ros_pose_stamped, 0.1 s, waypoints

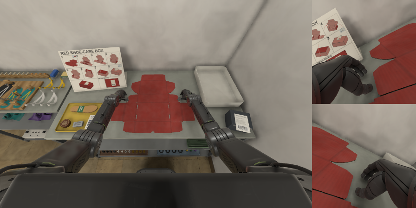R 659 -197 16, 25 21 -94, 96 -20 21, 28, tips 13 20 104, 18 61 105, 3 61 105, -11 61 102, -23 63 92. L 656 235 17, 26 -20 -94, -96 -20 -22, 29, tips 13 -19 105, 17 -61 106, 3 -61 105, -10 -61 102, -23 -63 92. Base. Head 0 56. Camera 124 0 713, 56 0 -83, 0 -100 0
right_pose: {position: {x: 0.6593, y: -0.1974, z: 0.0164}, orientation: {x: -0.756, y: -0.633, z: -0.166, w: 0.001}}
right_gripper: {position: 0.0283}
right_thumb: {thumb_x: 0.0128, thumb_y: 0.0197, thumb_z: 0.1042}
right_index: {index_x: 0.0176, index_y: 0.0605, index_z: 0.1054}
right_middle: {middle_x: 0.0034, middle_y: 0.0607, middle_z: 0.1055}
right_ring: {ring_x: -0.0105, ring_y: 0.0614, ring_z: 0.1023}
right_little: {little_x: -0.0232, little_y: 0.0631, little_z: 0.0918}
left_pose: {position: {x: 0.6562, y: 0.2348, z: 0.0170}, orientation: {x: -0.757, y: 0.632, z: -0.166, w: 0.004}}
left_gripper: {position: 0.0288}
left_thumb: {thumb_x: 0.0126, thumb_y: -0.0192, thumb_z: 0.1045}
left_index: {index_x: 0.0175, index_y: -0.0606, index_z: 0.1055}
left_middle: {middle_x: 0.0034, middle_y: -0.0606, middle_z: 0.1054}
left_ring: {ring_x: -0.0104, ring_y: -0.0609, ring_z: 0.1024}
left_little: {little_x: -0.0230, little_y: -0.0629, little_z: 0.0915}
base: {forward: 0.0000, left: 0.0000, turn_left: 0.000}
head: {pan: -0.001, tilt: 0.977}

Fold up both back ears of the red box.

right_pose: {position: {x: 0.6587, y: -0.1820, z: 0.0153}, orientation: {x: -0.756, y: -0.633, z: -0.166, w: 0.001}}
right_gripper: {position: 0.0351}
right_thumb: {thumb_x: 0.0119, thumb_y: 0.0130, thumb_z: 0.1051}
right_index: {index_x: 0.0177, index_y: 0.0607, index_z: 0.1055}
right_middle: {middle_x: 0.0034, middle_y: 0.0610, middle_z: 0.1055}
right_ring: {ring_x: -0.0105, ring_y: 0.0623, ring_z: 0.1022}
right_little: {little_x: -0.0232, little_y: 0.0633, little_z: 0.0919}
left_pose: {position: {x: 0.6564, y: 0.2212, z: 0.0160}, orientation: {x: -0.757, y: 0.632, z: -0.166, w: 0.004}}
left_gripper: {position: 0.0328}
left_thumb: {thumb_x: 0.0117, thumb_y: -0.0148, thumb_z: 0.1048}
left_index: {index_x: 0.0176, index_y: -0.0610, index_z: 0.1057}
left_middle: {middle_x: 0.0035, middle_y: -0.0610, middle_z: 0.1055}
left_ring: {ring_x: -0.0104, ring_y: -0.0608, ring_z: 0.1024}
left_little: {little_x: -0.0229, little_y: -0.0630, little_z: 0.0915}
base: {forward: 0.0000, left: -0.0001, turn_left: 0.000}
head: {pan: 0.002, tilt: 0.976}
